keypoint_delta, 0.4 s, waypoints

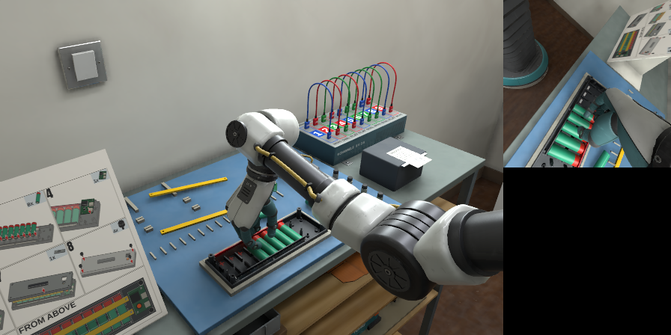R 16 544 640, 26 94 22, -75 34 -57, 9, tips 15 28 124, 15 63 125, 6 42 73, -10 41 65, -21 39 59. Base. Camera 595, -1 51 86, 100 1 0

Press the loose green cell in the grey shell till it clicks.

R500514499504499502497502497t500500500i500506501m500501501r500499500l500500499 B500500500
